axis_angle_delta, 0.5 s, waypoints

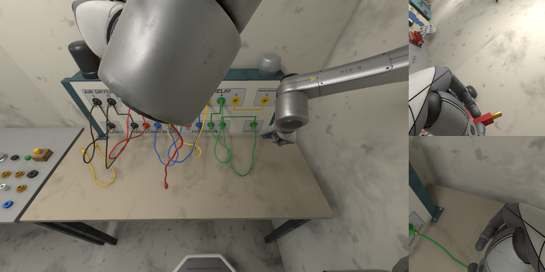R 556 -260 243, 44 35 -83, 0 -92 -39, 10, tips 17 32 122, 18 69 124, 7 47 80, -11 43 71. L 467 112 650, 99 -9 -7, -9 -100 5, 2, tips 17 -37 123, 19 -61 123, 7 -49 68, -11 -47 60. Base. Head -1 47. Camera 134 -3 703, 68 -1 -73, -1 -100 0

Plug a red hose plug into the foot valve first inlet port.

right gripper: 1.0; thumb: 0.0 0.0 0.0; index: 0.0 0.0 0.0; middle: 0.0 0.0 0.0; ring: 0.0 0.0 0.0
left position: 0.0 0.0 0.0; gripper: 0.0; thumb: -0.4 -1.1 -0.4; index: 0.1 0.9 -0.4; middle: 0.0 0.0 0.0; ring: 0.0 0.0 0.0
